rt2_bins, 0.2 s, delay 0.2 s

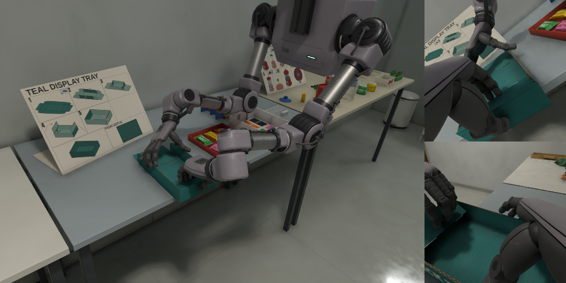R 576 -68 805, -5 55 -83, 98 19 7, 96, tips 16 -36 108, 28 123 111, 5 128 110, -18 126 109, -45 125 81. L 571 75 803, 2 -32 -95, -7 94 -32, 37, tips 15 -19 124, 23 -70 126, 5 -73 126, -13 -69 122, -33 -70 109. Base. Camera 1008 700 1378, -54 -69 -49, -81 59 6

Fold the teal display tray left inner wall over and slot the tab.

0 128 128 128 128 128 128 0 128 128 128 128 128 128 128 128 128 128 128 128 128 128 128 128 129 125 140 129 128 189 128 128 128 128 129 128 128 129 128 128 129 127 128 129 128 128 128 128
